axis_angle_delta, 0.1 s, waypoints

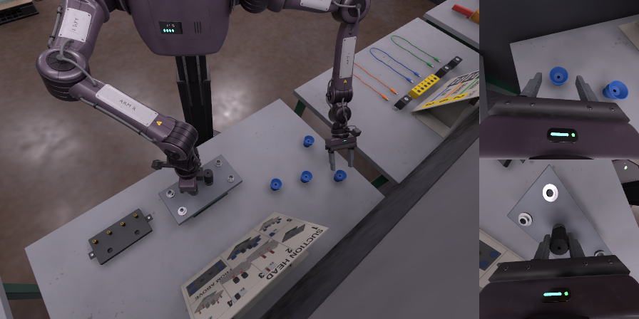R 511 -19 136, 0 0 -100, -100 9 0, 33. L 458 577 72, 76 8 -65, 11 -99 0, 68. Base. Camera 843 54 923, -47 12 -88, 13 99 6

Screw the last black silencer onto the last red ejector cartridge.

right position: 0.1 0.1 0.0; rotation: 0.00 0.00 -1.00 38.9; gripper: 2.8
left position: 0.0 0.1 0.1; rotation: -0.07 0.56 -0.82 0.4
base: 0.0 0.0 0.0
